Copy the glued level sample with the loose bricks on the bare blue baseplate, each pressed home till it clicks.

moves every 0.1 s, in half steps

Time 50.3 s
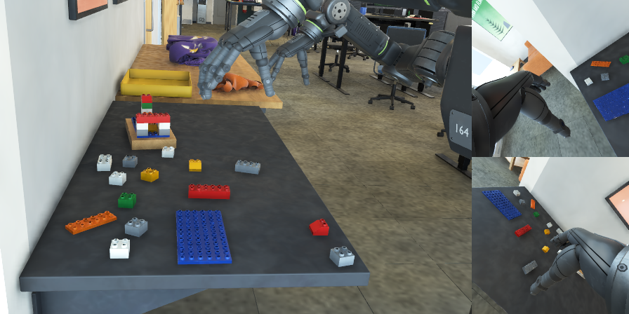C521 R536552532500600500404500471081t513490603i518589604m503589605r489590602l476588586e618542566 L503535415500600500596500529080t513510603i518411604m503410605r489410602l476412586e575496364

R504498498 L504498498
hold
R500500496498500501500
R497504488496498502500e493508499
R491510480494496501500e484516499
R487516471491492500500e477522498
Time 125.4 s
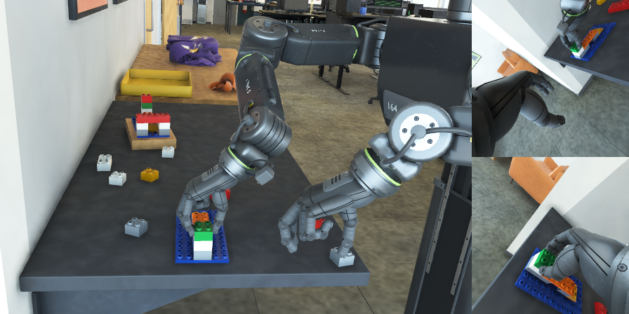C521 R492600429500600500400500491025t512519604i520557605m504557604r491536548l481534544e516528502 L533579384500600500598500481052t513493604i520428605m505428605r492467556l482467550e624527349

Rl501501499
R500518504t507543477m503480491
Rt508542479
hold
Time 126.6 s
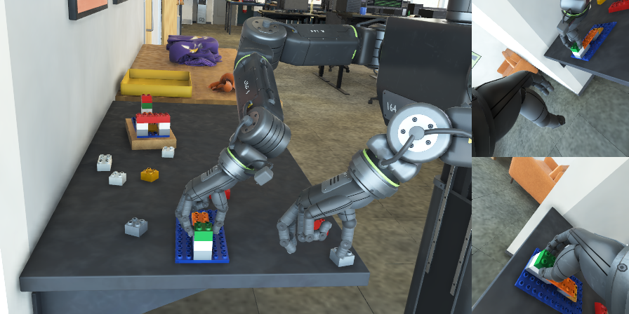C521 R492600429500600500400500491030t511516604i520558605m505558605r491536547l482535543e516528502 L533579384500600500598500481052t513493604i520428605m505428605r492467556l482467550e624527349

R518456511501488502500t500499500i500502500m499502500
R547450525501466502500i500503500m500503500
R577460542500442500500t500494499i500507500m500507500r500499502l500499502
R603476556500422500500t501490500i500512500m500512500r500499503l501498503e483462592
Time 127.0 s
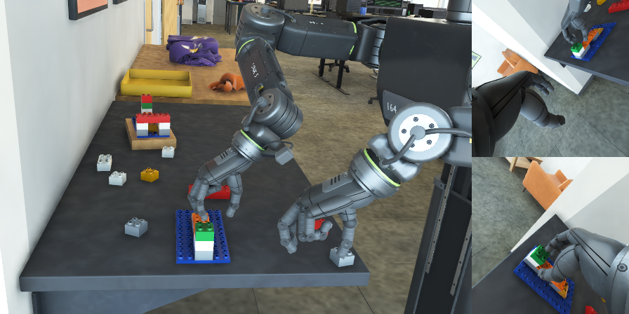C521 R500593433499600501404499471038t512513604i520563605m505563605r491536548l482535544e514521508 L533579384500600500598500481052t513493604i520428605m505428605r492467556l482467550e624527349

R618490564499410498500r500498505l501498505e487468596
R626498567499404498500t501495500m500506500r500500503l500499503e493474594
R628500566501402497500r500501503l500500503e497480589
R629500568501402497500r500500502l500500502e502480581
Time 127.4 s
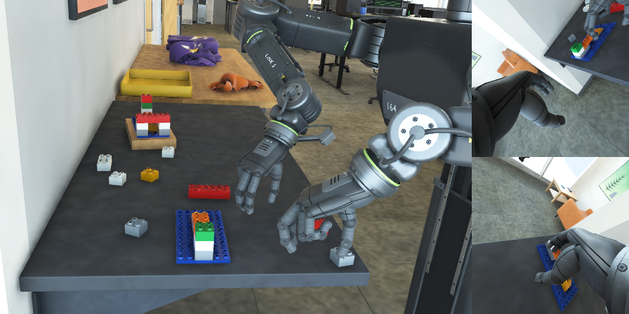C521 R520592443499600500433499426052t513507604i520571605m505571605r492536552l482533548e513516524 L533579384500600500598500481052t513493604i520428605m505428605r492467556l482467550e624527349

R629502568501402497500l500499502e505480573
R629500568501402497500l500500501e508474560
R625506565501404497500r500500501l500500501e509476542
R619514562501410497500r500500501e506478523
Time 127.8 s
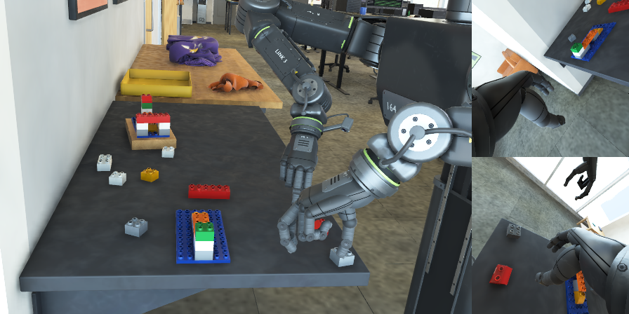C521 R541593454499600500482500402052t513507604i520571605m505571605r492535554l482533549e514513534 L533579384500600500598500481052t513493604i520428605m505428605r492467556l482467550e624527349

R599528551501426497500e502496508
R568542537499448498500r500499501e497516497
R539544522499470498500e494530496
R518530511
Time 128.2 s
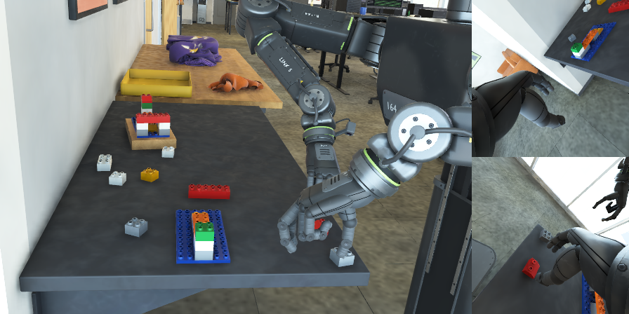C521 R552599459499600499512499401052t513507604i520571605m505571605r492534555l482533550e513514536 L533579384500600500598500481052t513493604i520428605m505428605r492467556l482467550e624527349

hold
hold
hold
hold
R499516503
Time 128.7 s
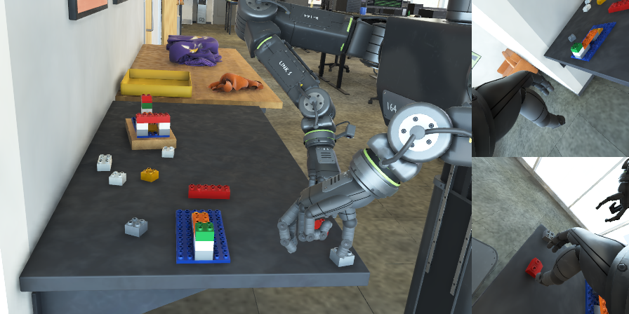C521 R552600460500600499513499401052t513507604i520571605m505571605r492534555l482533550e513516535 L533579384500600500598500481052t513493604i520428605m505428605r492467556l482467550e624527349

R499530503500502500500
R499544503
R499548503
R501546502
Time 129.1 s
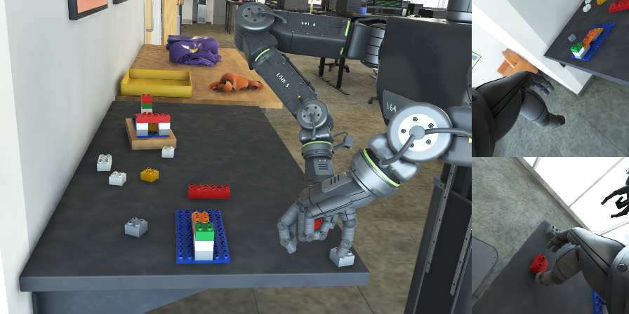C521 R552607460500600500512500401052t513507604i520571605m505571605r492534555l482533550e513522535 L533579384500600500598500481052t513493604i520428605m505428605r492467556l482467550e624527349

R501538502
R503524501
R502512499t500504500i500497500m500497500
R503504501t500510500i500491500m500492500
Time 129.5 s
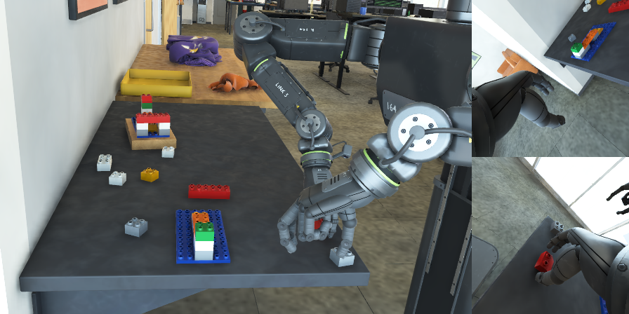C521 R552611459500600500512500401050t513508604i520570605m505570605r492534555l482533550e512528535 L533579384500600500598500481052t513493604i520428605m505428605r492467556l482467550e624527349

R502500504t500514500i500488500m500488500
Ri500489500m500489500
Rt501510499i499495499m500496499
Rt500497500i499500500m500499500
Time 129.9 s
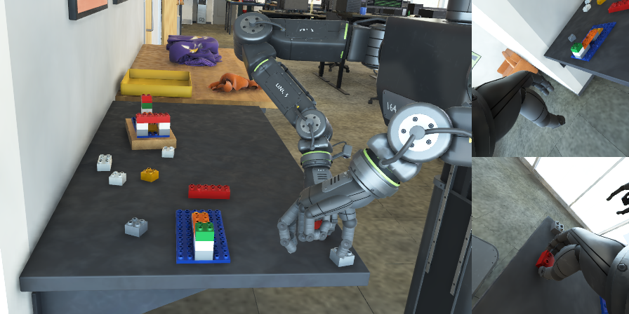C521 R552611460500600500512500401029t513519604i520560605m505561605r492534555l482533550e512528535 L533579384500600500598500481052t513493604i520428605m505428605r492467556l482467550e624527349

R501500502t501513497i499493498m500494498r500500499l500500499
Rt503529490i498483496m500485495r500500497l500500498
Rt505542479i498477492m500479491l501500498
Rt505539481i498479493l501501498
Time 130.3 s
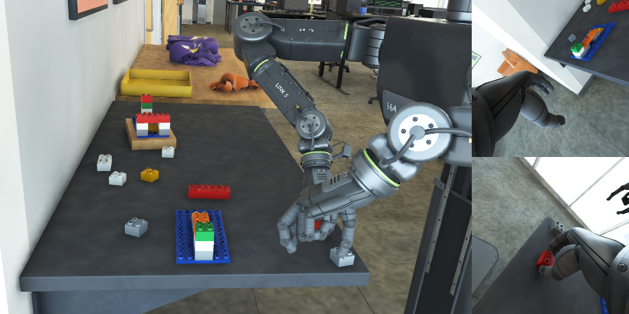C521 R552611460500600500512500401025t513521604i520558605m507559604r492534553l482533548e512528535 L533579384500600500598500481052t513493604i520428605m505428605r492467556l482467550e624527349

R501496502t504536483m499481492r500500498l501501498
R497476499500504500500t503532487i498482495m497483494r500500498
R487454495500512500500t502526490i498486496m497486495r500500498l500500498
R454442477500536500500t502519494i498490498m498490497r500500498l500500498e501454502
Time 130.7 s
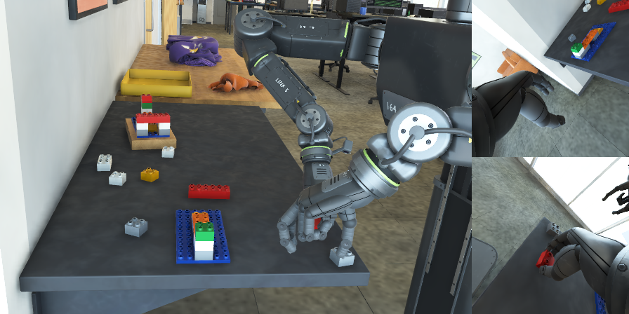C521 R551607459500600500508500400026t512520604i520558605m505559605r492534551l482534546e512526536 L533579384500600500598500481052t513493604i520428605m505428605r492467556l482467550e624527349

R422442459500560500500t502514496i499492498m499493498r500500498
R391448440500584500500t502510498i499494499m500495499r500500498l500500498
R374454433500598500500t501507499i500495499m500496499r500501498
R365458428500604500500t501506499i500496499m500497499l500501499e497500446
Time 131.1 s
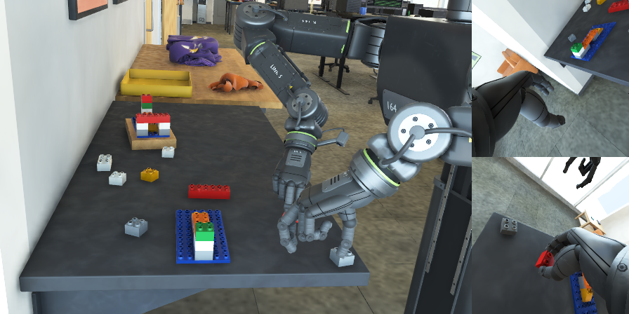C521 R533598449500600500462501408028t513518604i520559605m505559605r492534548l482534544e512522534 L533579384500600500598500481052t513493604i520428605m505428605r492467556l482467550e624527349

R363460429499606503500t501511498i500495499m500495499e497498433
R363458427499606503500t501516496i499493498m500493498r500501499e501496416
R364458426499606503500t501520495i499491498m500491497e505500403
R368462429499604503500l500500499e511498396
